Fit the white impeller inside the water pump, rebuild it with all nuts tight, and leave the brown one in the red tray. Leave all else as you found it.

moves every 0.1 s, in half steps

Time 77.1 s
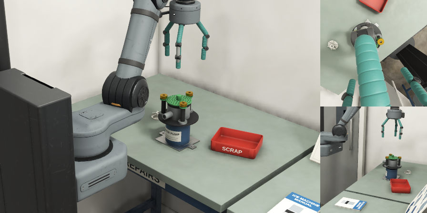C524 R524648671501600500572500430128e497580619

hold
B500505500
B500517500
B500533500
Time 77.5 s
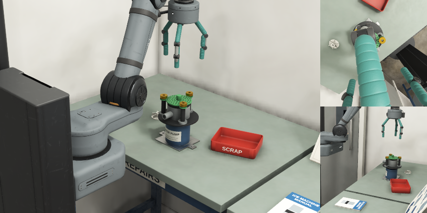C524 R522648674500600501572500430128e495580621

B500546500
B500553500
B500552500
B500543500
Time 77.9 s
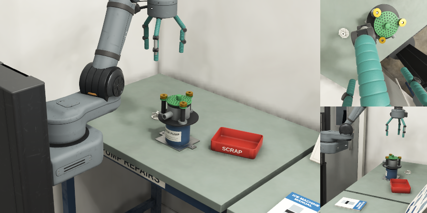C524 R504648690501600500572499430128e480580636

B500529500
B500512500
hold
hold
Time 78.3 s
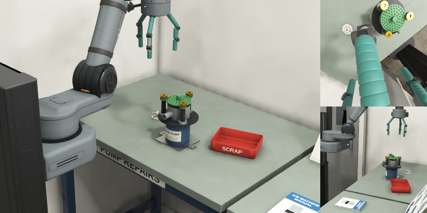C524 R501648694501600500572499430128e474580642

hold
hold
hold
hold
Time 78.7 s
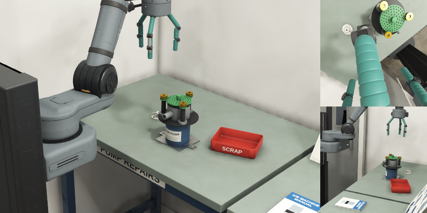C524 R501648694501600500572499430128e474580641

hold
R510504495500544500500
R519508491500590500500
R532510486500606500500
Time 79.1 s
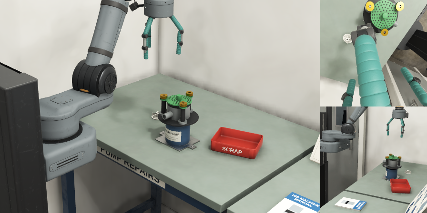C524 R504649692501600500536500407128e475579641

R542512481500604500500
R549516477500606500500
R553520475500606500500
R556522475500606500500
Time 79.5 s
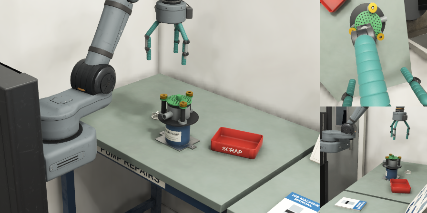C524 R515653687500600500457500410128e479580641

R556522475500606500500
R553520475500602500500
R551522474499604499500
R546522480499604499500
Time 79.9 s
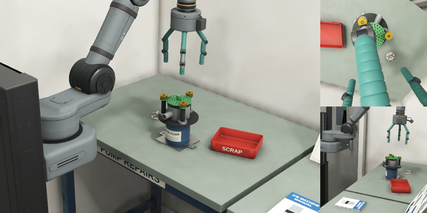C524 R526658681500600500405500468128e484583641

R537522483499606499500
R526520489499604499500
R518518492499596499500
R508510497500560497500
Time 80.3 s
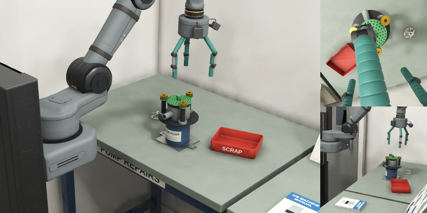C524 R532662679500600500408500540128e487585642

hold
R499500499500502500500
hold
hold
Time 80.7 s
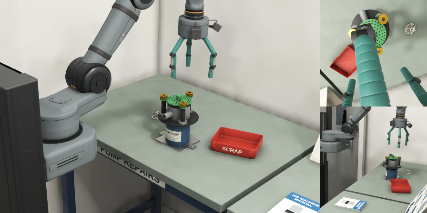C524 R532662679500600500410500543128e487585642

R501490501
R500482500
R500484500
R500492503500500500460
